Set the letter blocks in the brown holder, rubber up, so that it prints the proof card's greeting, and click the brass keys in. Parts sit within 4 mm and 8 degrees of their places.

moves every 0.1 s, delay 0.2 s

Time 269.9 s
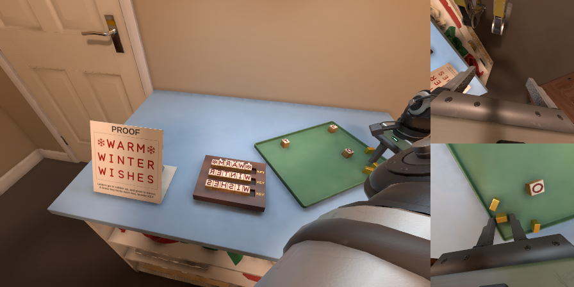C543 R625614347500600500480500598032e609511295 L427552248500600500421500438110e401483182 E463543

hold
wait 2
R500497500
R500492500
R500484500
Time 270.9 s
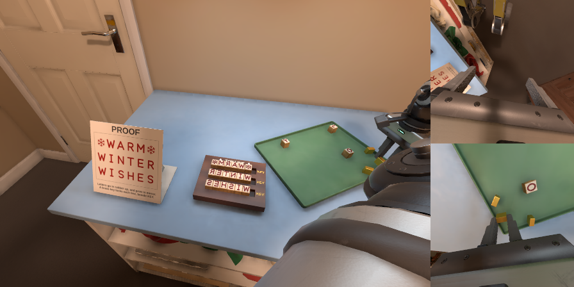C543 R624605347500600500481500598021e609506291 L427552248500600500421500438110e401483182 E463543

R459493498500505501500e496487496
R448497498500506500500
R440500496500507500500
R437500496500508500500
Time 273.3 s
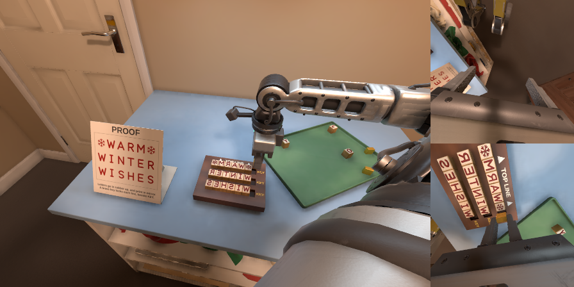C543 R530604340500600500519500598021e598544315 L427552248500600500421500438110e401483182 E463543

R500509500
R500508500
R500507500
R500506500
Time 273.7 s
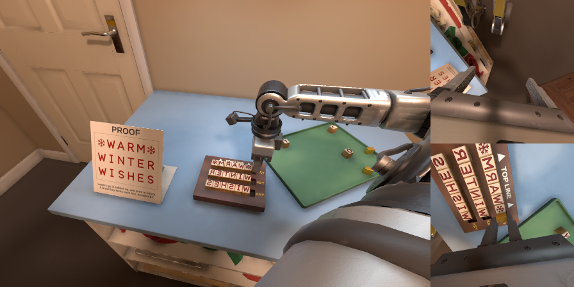C543 R530608340500600500519500598021e597546315 L427552248500600500421500438110e401483182 E463543

R499505500
R499505500
R500505500
R500505500
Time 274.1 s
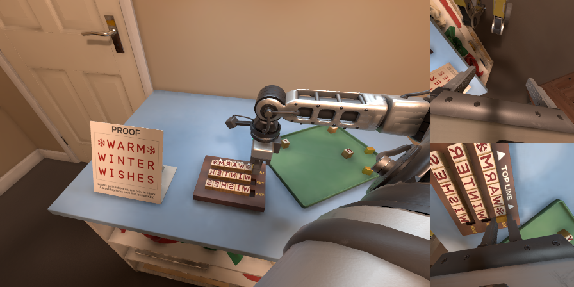C543 R530610340500600500519500598021e597548315 L427552248500600500421500438110e401483182 E463543

R500504500
R500503500
R500504500
hold
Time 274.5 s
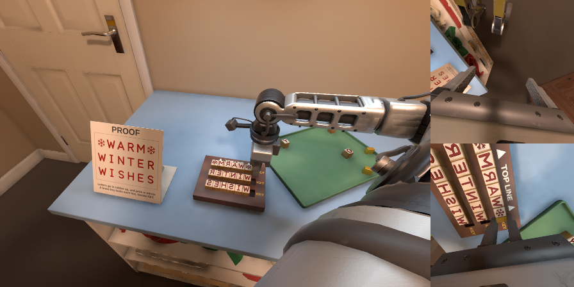C543 R530612340500600500519500598021e597548315 L427552248500600500421500438110e401483182 E463543

hold
R499501500
R499498500
hold
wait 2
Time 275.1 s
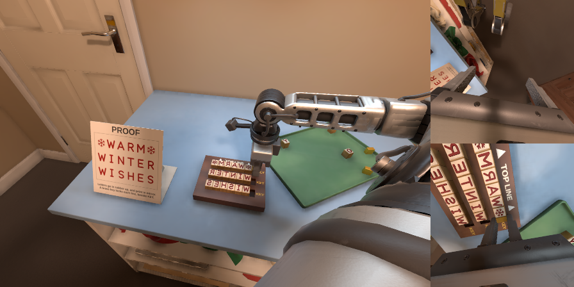C543 R530612340500600500519500598021e597548315 L427552248500600500421500438110e401483182 E463543

R499498500500500501514
R499498500500500501507
hold
hold
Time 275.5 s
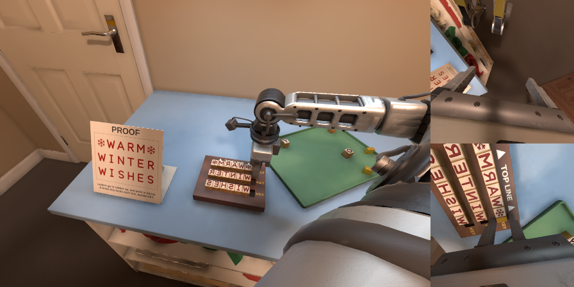C543 R530611340500600500519500598034e597548315 L427552248500600500421500438110e401483182 E463543

R501499500
R501496500
R501490500
R501485500
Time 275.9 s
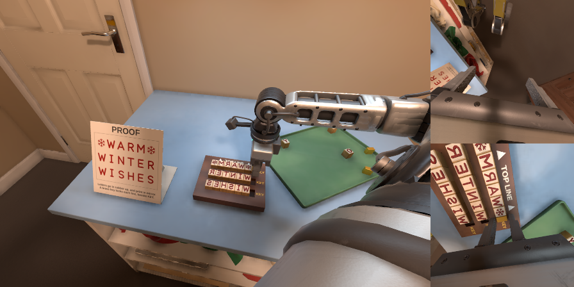C543 R530610340500600500519500598028e597547315 L427552248500600500421500438110e401483182 E463543

R507485501500503500504
R516490503500506500500
R527495506500510500500e502423498
R537498509500515500500
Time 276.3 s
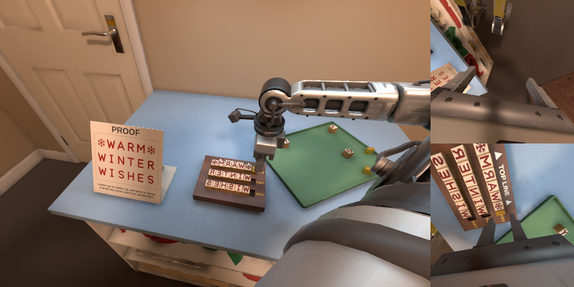C543 R534605341500600500523500597032e599534315 L427552248500600500421500438110e401483182 E463543

R546498511500518500500
R554499512500521500500
R560499514500523500500
R562500515500524500500
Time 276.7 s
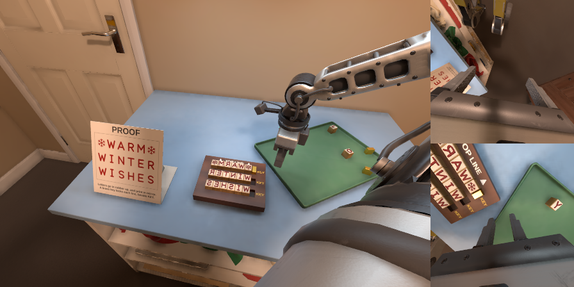C543 R553604345500600500547500588032e598506310 L427552248500600500421500438110e401483182 E463543

R562500514500524500500
R563500514500524500500
R563500514500524499500
R562501514500524499500
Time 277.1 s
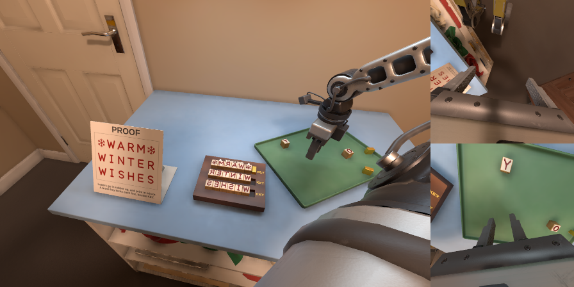C543 R580604352499600500576501565032e600500303 L427552248500600500421500438110e401483182 E463543

R562501513500524499500
R562500514500524499500
R561500514500524500500
R557502512500522500500
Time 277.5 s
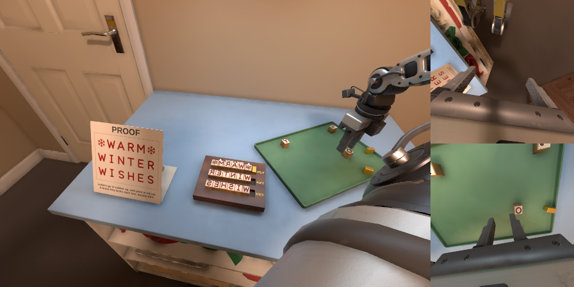C543 R607604359500600500594500534032e603504302 L427552248500600500421500438110e401483182 E463543

R549504511500519499500
R534505508500513499500
R519505504500507499500
R508504502500503499500
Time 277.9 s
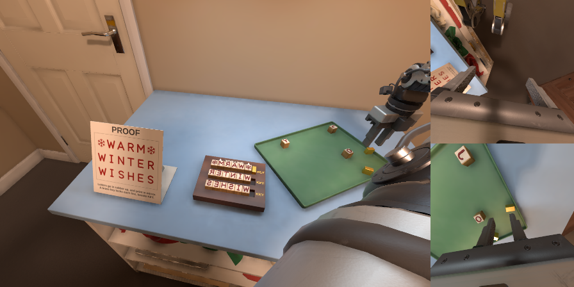C543 R627605363499600500600501506032e604514306 L427552248500600500421500438110e401483182 E463543

hold
hold
R500500500
hold
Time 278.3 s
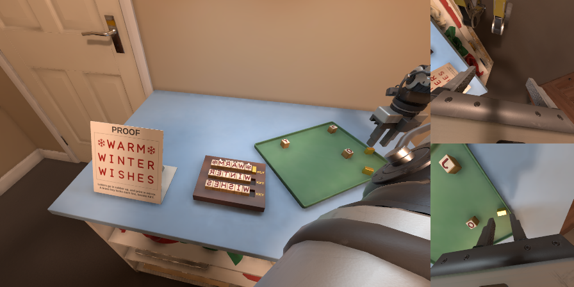C543 R629606364500600500600500503032e604515307 L427552248500600500421500438110e401483182 E463543

hold
R500504500
R500508500
R500511500
R500512500
R500512500
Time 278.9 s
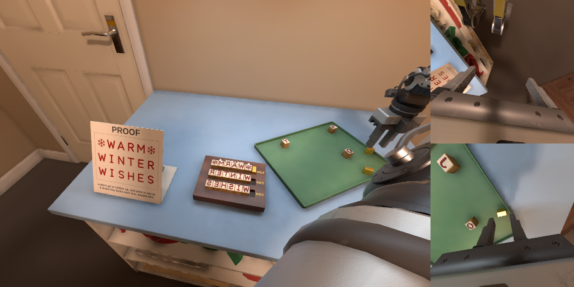C543 R629609364500600500600500504032e604517308 L427552248500600500421500438110e401483182 E463543

R500510500
R500507501
R500504500
R500502500
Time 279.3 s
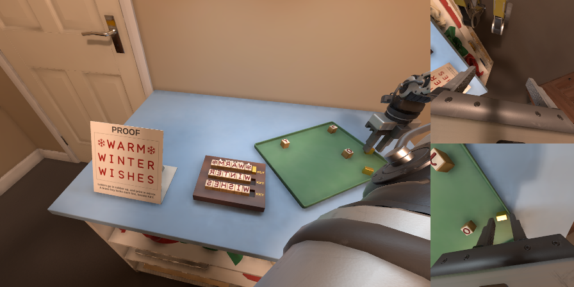C543 R629613364500600500600500504032e604520309 L427552248500600500421500438110e401483182 E463543

hold
R500500500500500500480
hold
hold
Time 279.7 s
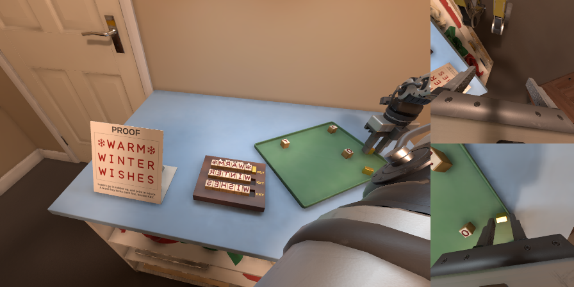C543 R629614364500600500600500504032e604520309 L427552248500600500421500438110e401483182 E463543

hold
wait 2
R500496500
R500491500
R500484500
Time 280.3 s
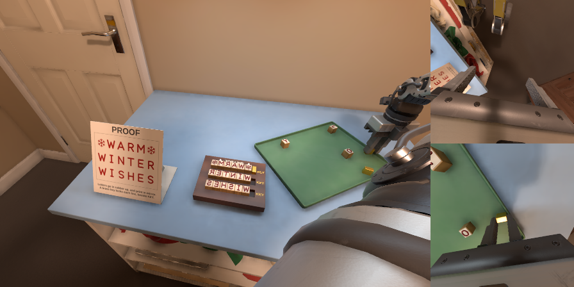C543 R629614364500600500600500504021e604520309 L427552248500600500421500438110e401483182 E463543

R499478500
R496476499500498500500
R491479497500496500500
R477486493500491500500
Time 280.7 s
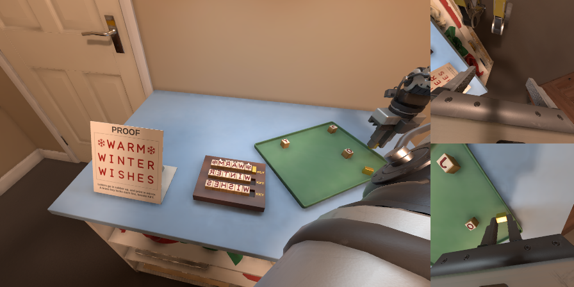C543 R629605364500600500600500505021e604514306 L427552248500600500421500438110e401483182 E463543

R462493488500486501500
R451497484500481501500
R444499482500479500500
R441500482500478500500
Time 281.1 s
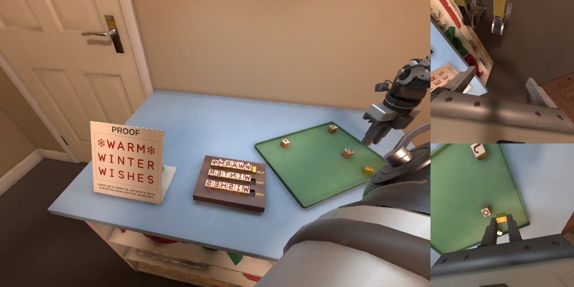C543 R614601359500600500597500524021e603503302 L427552248500600500421500438110e401483182 E463543

R440500481499477501500
R441500481499477501500
R441500481500478501500
R440500481500478501500
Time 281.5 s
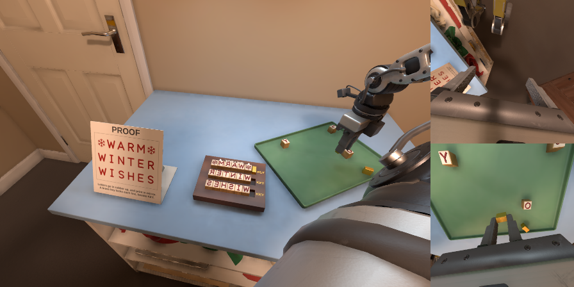C543 R589601351500600500583500556021e599495301 L427552248500600500421500438110e401483182 E463543

R440500481500478500500e492499509
R441500481499477500500e493504512
R441500481499477501500
R441501482500478501500
